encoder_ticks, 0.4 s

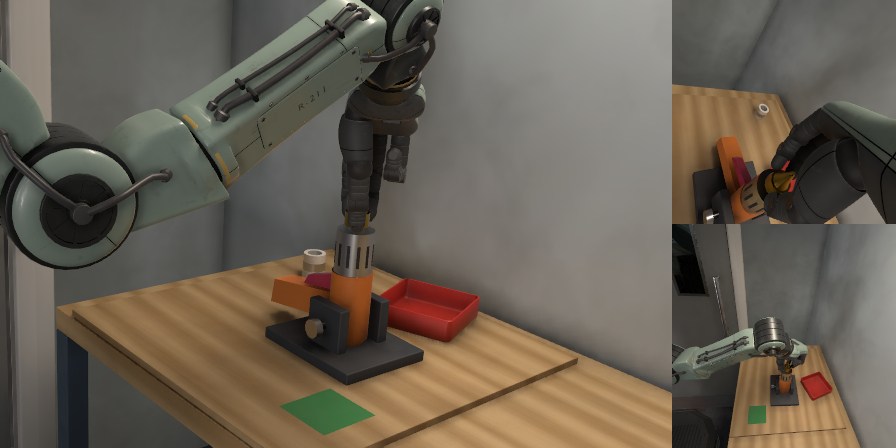R joints 12 36 88 30 -99 -42, 717 -22 183, -1 0 -100, 75 67 0, 26, tips 20 33 149, 31 78 150, 8 79 150, -14 49 75. Torso joints 729. Camera 24 -684 450, 68 68 -29, 72 -69 8
2184,2452,3052,2384,923,1566,26,20,33,149,31,78,150,8,79,150,-14,49,75,729

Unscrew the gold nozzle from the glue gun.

2108,2376,3191,2106,994,1973,27,20,33,149,31,78,150,8,78,150,-14,49,79,729
